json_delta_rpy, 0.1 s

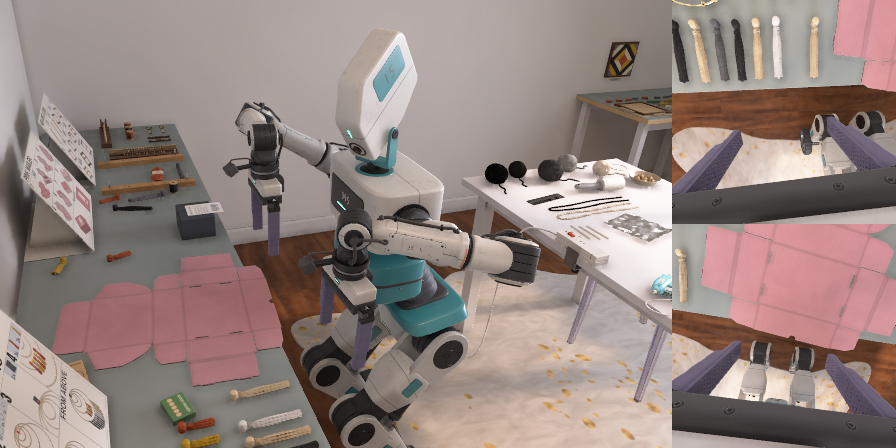R 372 23 218, 0 0 -100, 0 -100 0, 128. L 327 407 177, 2 -7 -100, 9 -99 7, 128. Base. Camera 717 1238 907, -36 -81 -46, -92 38 4

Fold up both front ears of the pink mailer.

{"left": {"position": {"x": 0.0, "y": 2.0, "z": -6.2}, "rotation": {"roll": -1.4, "pitch": -0.1, "yaw": 1.9}}}
